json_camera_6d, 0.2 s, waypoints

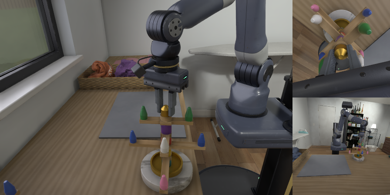R 55 34 565, 5 90 44, -81 -22 55, 27. Camera 524, -5 -90 -44
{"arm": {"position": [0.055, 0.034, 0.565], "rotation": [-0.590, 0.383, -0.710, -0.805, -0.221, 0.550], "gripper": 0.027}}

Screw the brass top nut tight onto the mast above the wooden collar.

{"arm": {"position": [0.055, 0.034, 0.565], "rotation": [-0.597, 0.381, -0.706, -0.801, -0.225, 0.556], "gripper": 0.062}}
